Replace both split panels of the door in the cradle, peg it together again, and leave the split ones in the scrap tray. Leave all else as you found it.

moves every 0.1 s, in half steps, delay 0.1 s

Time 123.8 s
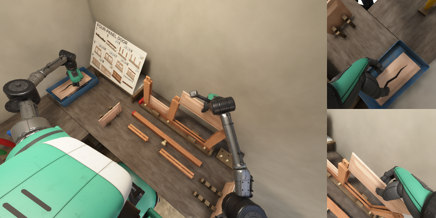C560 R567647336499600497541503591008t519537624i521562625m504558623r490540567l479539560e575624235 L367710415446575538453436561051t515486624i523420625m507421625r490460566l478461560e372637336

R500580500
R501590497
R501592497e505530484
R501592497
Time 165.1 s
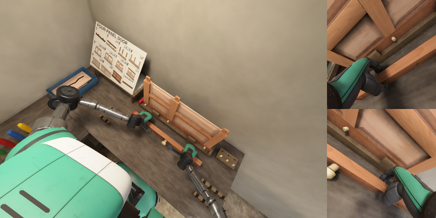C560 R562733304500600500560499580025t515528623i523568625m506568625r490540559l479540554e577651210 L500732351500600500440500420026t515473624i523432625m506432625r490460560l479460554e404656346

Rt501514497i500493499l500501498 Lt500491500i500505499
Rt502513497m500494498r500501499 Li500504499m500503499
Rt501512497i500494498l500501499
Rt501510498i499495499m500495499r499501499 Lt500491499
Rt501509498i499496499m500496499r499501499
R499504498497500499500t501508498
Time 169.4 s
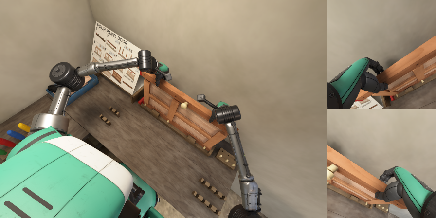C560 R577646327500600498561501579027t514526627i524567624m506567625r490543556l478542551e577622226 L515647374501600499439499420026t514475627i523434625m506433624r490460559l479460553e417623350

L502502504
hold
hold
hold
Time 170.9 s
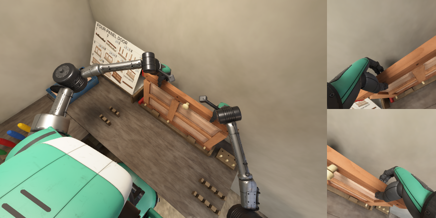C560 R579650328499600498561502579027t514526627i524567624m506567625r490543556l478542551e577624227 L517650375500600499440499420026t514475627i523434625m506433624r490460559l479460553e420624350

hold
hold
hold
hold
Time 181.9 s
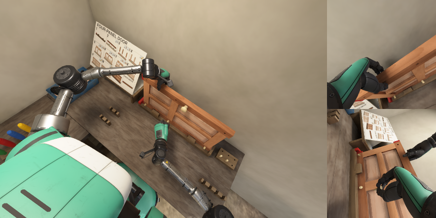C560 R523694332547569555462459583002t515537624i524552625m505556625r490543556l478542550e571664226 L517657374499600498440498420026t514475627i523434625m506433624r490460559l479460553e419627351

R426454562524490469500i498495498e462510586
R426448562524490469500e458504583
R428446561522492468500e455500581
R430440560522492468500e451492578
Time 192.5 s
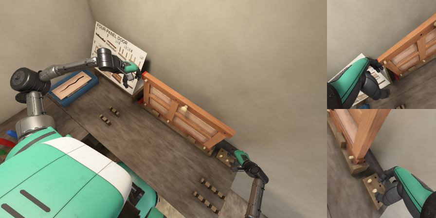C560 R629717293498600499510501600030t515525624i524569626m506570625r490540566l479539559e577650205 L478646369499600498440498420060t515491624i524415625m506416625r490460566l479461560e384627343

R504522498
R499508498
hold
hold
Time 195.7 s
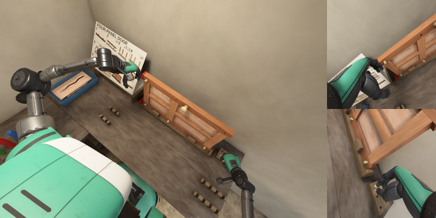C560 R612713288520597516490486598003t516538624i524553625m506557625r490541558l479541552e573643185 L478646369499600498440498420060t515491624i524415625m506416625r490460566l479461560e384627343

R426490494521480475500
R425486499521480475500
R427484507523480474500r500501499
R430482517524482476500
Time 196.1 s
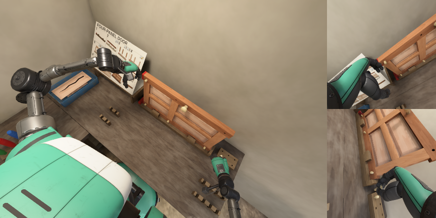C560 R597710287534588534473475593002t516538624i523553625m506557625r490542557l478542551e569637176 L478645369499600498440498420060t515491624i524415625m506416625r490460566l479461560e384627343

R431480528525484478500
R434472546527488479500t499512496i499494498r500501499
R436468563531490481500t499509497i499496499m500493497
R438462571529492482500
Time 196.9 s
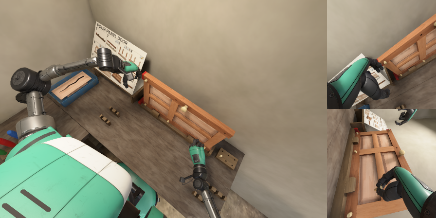C560 R570695309549554569448455572003t516538624i524553625m506557625r490543556l478542551e572644182 L479645369499600498440498420060t515491624i524415625m506416625r490460566l479461560e384627343

R424442556519496476500t499510496i499495498m500492496
R420444554518498475500
R418444550518498475500
R417442549516498475500t499512496
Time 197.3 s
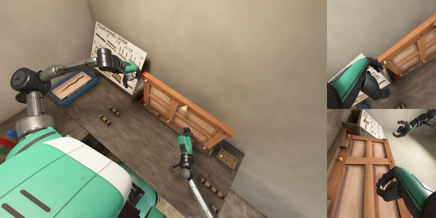C560 R554683321554534576438455564003t515537624i524552625m506557625r490543556l478542551e575651194 L478646369499600498440498420060t515491624i524415625m506416625r490460566l479461560e384627343

R418440546516498475500
R417442544514500475500
R419442543514500475500
R430446548515500476500
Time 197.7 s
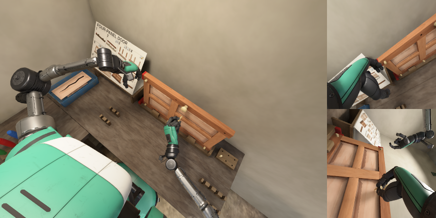C560 R536669331558515580430459559003t515537624i524552625m506557625r490543556l478542551e575658210 L478646369499600498440498420060t515491624i524415625m506416625r490460566l479461560e384627343

R449452554512500480500e489504583
R479470550507498487500
R504486537m500491496
R512498518t499513496
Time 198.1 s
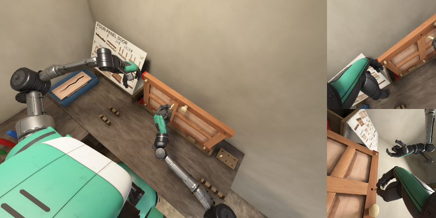C560 R526659342559500580425465556003t515537624i524552625m506557625r490543556l478542551e573660226 L478645369499600498440498420060t515491624i524415625m506416625r490460566l479461560e384626343

R507498505500500500500
hold
hold
R503502505504496498500
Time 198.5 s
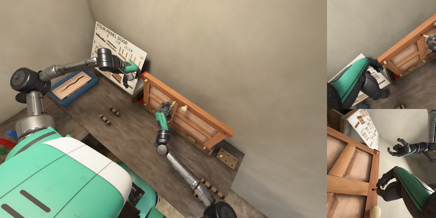C560 R527659344559500581424465555003t515537624i524552625m506557625r490543556l478542551e573659227 L479646369499600498440498420060t515491624i524415625m506416625r490460566l479461560e384627343

R507504512505494497500
R507504510504494495500
R506502506
R506500506502498499500
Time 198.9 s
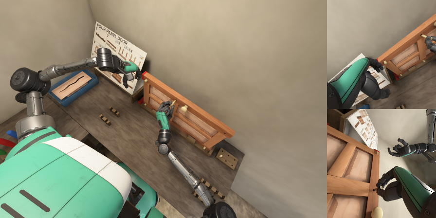C560 R528660346557496582422465552003t515537624i524552625m506557625r490543556l478542551e573660227 L478646369499600498440498420060t515491624i524415625m506416625r490460566l479461560e384627343

R506500508
R507500510
R506500511
R504498507
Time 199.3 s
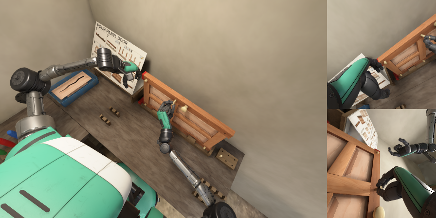C560 R529660348556495583421465551003t515537624i524552625m506557625r490543556l478542551e573660227 L478646369499600498440498420060t515491624i524415625m506416625r490460566l479461560e384627343

hold
hold
R503498505498502501500
R508498511496506502500
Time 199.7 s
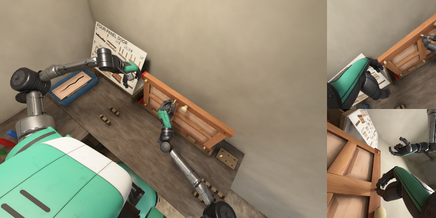C560 R530660349556496583421465551003t515537624i524552625m506557625r490543556l478542551e572660228 L479646369499600498440498420060t515491624i524415625m506416625r490460566l479461560e384627343

R511498517495508503500
R509498518495508503500
R508498516496506505500
R509498513497506504500
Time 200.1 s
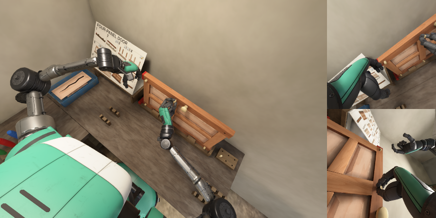C560 R532660352560499580425466556003t515537624i524552625m506557625r490543556l478542551e572659231 L478646369499600498440498420060t515491624i524415625m506416625r490460566l479461560e384627343

R506500508498504501500
R502500504
hold
Rt500514495m499490495
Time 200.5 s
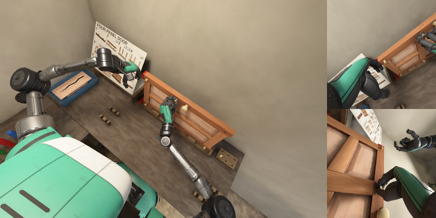C560 R533659354562501578427465558003t515537624i524552625m506557625r490543556l478542551e572659233 L478646369499600498440498420060t515491624i524415625m506416625r490460566l479461560e384627343

Rt500510496i499497498m499492496
Rt500503499i500499500m500497499
Rt500499500i500501500m501501500
Rt500499500i500501500m501502500
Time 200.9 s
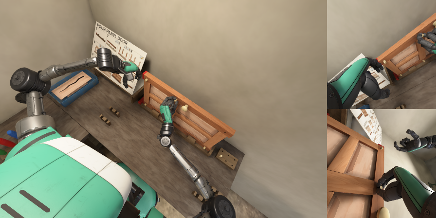C560 R533660354562501578427465558003t515537624i524553625m506557625r490543556l478542551e572659233 L478646369499600498440498420060t515491624i524415625m506416625r490460566l479461560e384627343

Rt500498500i500502500m500502500
Rt500498500i500503500m500502500
Rt500495500i501508500m500506500r500499501l500499501
Rt500490500i501515500m500512500r500499502
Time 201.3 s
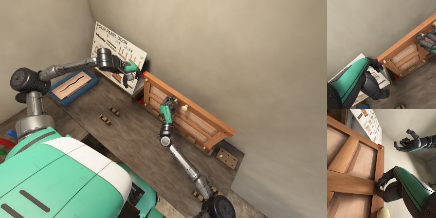C560 R533660354562501578427465559008t515534624i524554625m506559625r490543556l478542551e572659233 L478646369499600498440498420060t515491624i524415625m506416625r490460566l479461560e384627343

Ri501518500m500514500r500498506l501498505
Ri499516500m500511500r500499504l501499504
Rt500498500i498511500l501498504
Rr500498503l501499503
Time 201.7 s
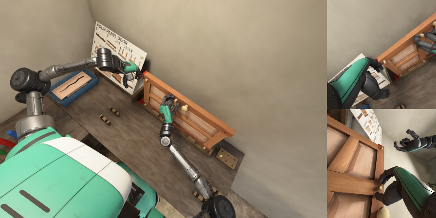C560 R533660354562501578427465558033t515525624i525572625m506573625r490541561l479540555e572659233 L478646369499600498440498420060t515491624i524415625m506416625r490460566l479461560e384627343

R499500498i499502500m500498500r500498503
R493500490i500499500m500496500r500499503l500500502
R487500480i500497500m500495500r500500502
R482500475i501494501l500500501
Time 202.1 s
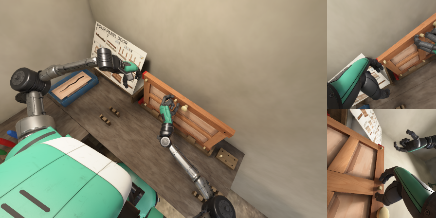C560 R532660353562501578427465558036t515524624i523577625m506573625r490539564l479538558e572659232 L478646369499600498440498420060t515491624i524415625m506416625r490460566l479461560e384627343

R483500477i501494501m500498500r500501501l500501501
R490498485r500501501
hold
hold
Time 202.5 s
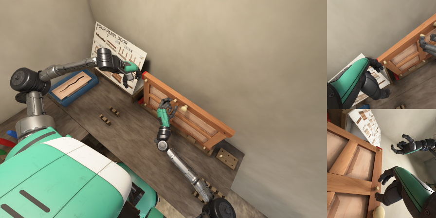C560 R529660348562501578427465558031t515524624i524570626m506570625r490540565l479539559e572659230 L478646369499600498440498420060t515491624i524415625m506416625r490460566l479461560e384627343

hold
R490494510500496500500
R479488520500492500500
R481486524
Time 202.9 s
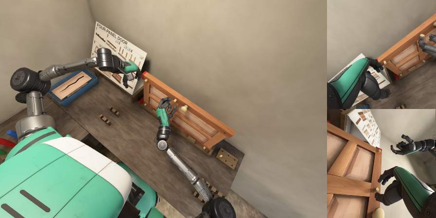C560 R528659350561501580426465557031t515524624i524570626m506570625r490540566l479539559e572659231 L479646369499600498440498420060t515491624i524415625m506416625r490460566l479461560e384627343

R491490521500496500500
R499494516
R506498511
R507500505
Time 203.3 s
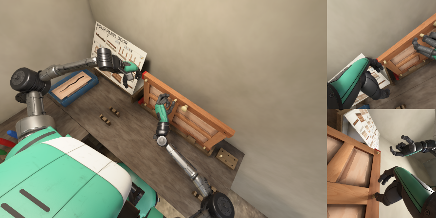C560 R526657354559501581424466555031t515524624i524570626m506570625r490540566l479539559e571659235 L478646369499600498440498420060t515491624i524415625m506416625r490460566l479461560e384627343

R503500501
R496500493
R492502484
R499506478500502500500
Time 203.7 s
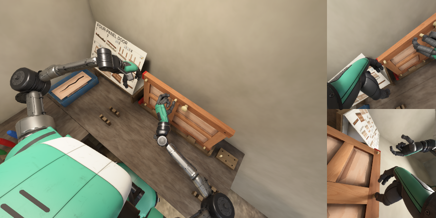C560 R526657353558501581424465555030t515524624i524570626m506570625r490540566l479539559e571659235 L478646369499600498440498420060t515491624i524415625m506416625r490460566l479461560e384627343

R510510476500506500500
R517510480500506500500
R516508487500506500500
R511504494
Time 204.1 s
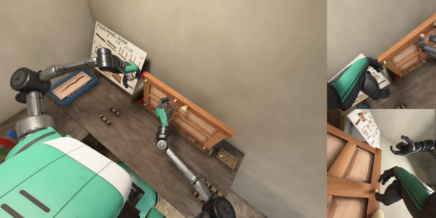C560 R528659349561501579426465558030t515524624i524570626m506570625r490540566l479539559e572659231 L478646369499600498440498420060t515491624i524415625m506416625r490460566l479461560e384627343

hold
hold
R508508485500498500500
R519516467
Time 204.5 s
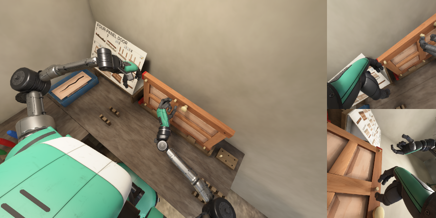C560 R529660348562501578427465558030t515524624i524570626m506570625r490540566l479539559e572659231 L478646369499600498440498420060t515491624i524415625m506416625r490460566l479461560e384627343

R533528446499496498500
R542538430501494497500
R547546418501492497500
R549546413499492498500
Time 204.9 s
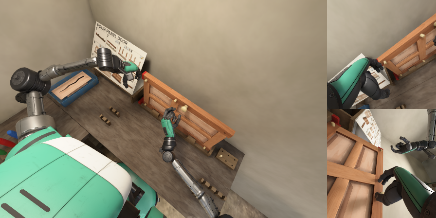C560 R537666336559501581424466556031t515524624i524570626m506570625r490540566l479539559e574659217 L479646369499600498440498420060t515491624i524415625m506416625r490460566l479461560e384627343

R551546412499492498500
R552548414499492498500
R555548416498492501500
R562546420499494503500
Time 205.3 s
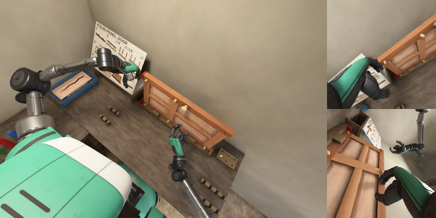C560 R547677318554501584421468552031t515524624i524570626m506570625r490540566l479539559e574653195 L478646369499600498440498420060t515491624i524415625m506416625r490460566l479461560e384627343

R566546424497494504500
R570546427495494507500
R576544430495496512500
R578542434494498514500
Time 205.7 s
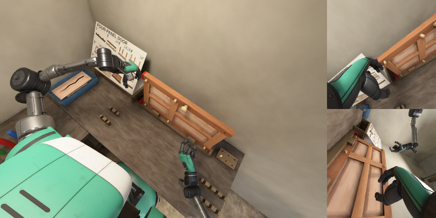C560 R561686302551506586420465549031t515524624i524570626m506570625r490540566l479539559e571644180 L478646369499600498440498420060t515491624i524415625m506416625r490460566l479461560e384627343

R582542441491498518500
R587540447488498520500
R593536453487500523500
R597534460487502527500
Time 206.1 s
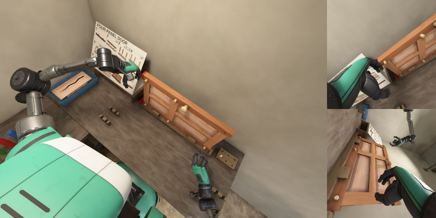C560 R579696290548518586424459551031t515524624i524570626m506570625r490540566l479539559e568639175 L478646369499600498440498420060t515491624i524415625m506416625r490460566l479461560e384627343

R599532468486502530500
R600530474486502533500
R601526481484504533500
R597524487482506534500
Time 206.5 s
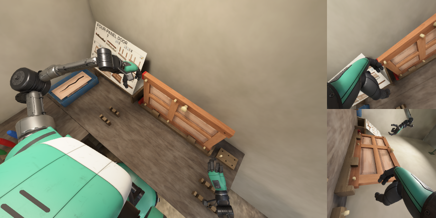C560 R600703283543537582435449557031t515524624i524570626m506570625r490540566l479539559e569639175 L478646369499600498440498420060t515491624i524415625m506416625r490460566l479461560e384627343

R591520492482508534500
R584516496482508534500
R575516501479508534500e517512536
R568514505478510532500
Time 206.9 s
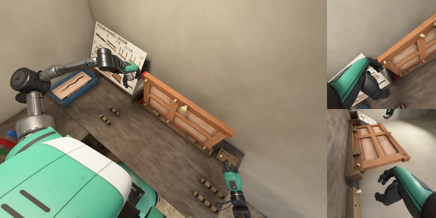C560 R619709282535557574451443566031t515524624i524570626m506570625r490540566l479539559e571643180 L479646369499600498440498420060t515491624i524415625m506416625r490460566l479461560e384627343

R558512508477510530500
R548514509477512530500
R539510513477512528500
R529508516474512527500
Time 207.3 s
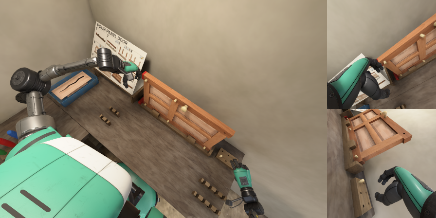C560 R630712283526575561469446578030t515524624i524570626m506569625r490540566l479539559e574645188 L479646369499600498440498420060t515491624i524415625m506416625r490460566l479461560e384627343

R519506519473514526500
R511504521472514524500
R501502527471514522500
R493500529471514522500
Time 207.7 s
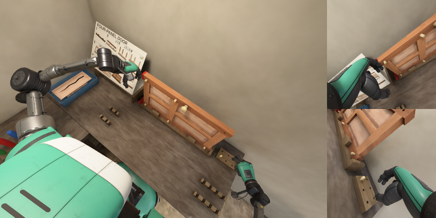C560 R634714287516589543485459590030t515524624i524570626m506569625r490540566l479539559e576643195 L479646369499600498440498420060t515491624i524415625m506416625r490460566l479461560e384627343

R483500532470514520500
R478498535469514519500
R468496537468516517500
R462498539467516515500
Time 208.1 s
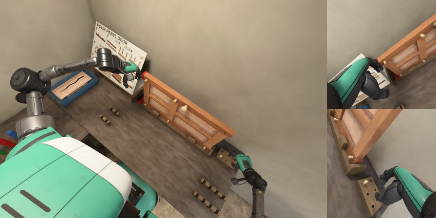C560 R630714293506597522499478598030t515524624i524570626m506569625r490540566l479539559e578638202 L479646369499600498440498420060t515491624i524415625m506416625r490460566l479461560e384627343

R458506536469514514500e504464550
R461518532473512512500e502482551
R475530520481508508500e501506536
R489534508490504503500e500518521
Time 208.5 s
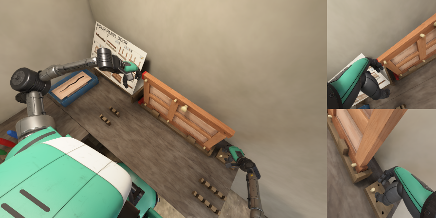C560 R621717299498600501509499600030t515524624i524570626m506569625r490540566l479539559e579631212 L478646369499600498440498420060t515491624i524415625m506416625r490460566l479461560e384627343

R497524499
hold
hold
hold
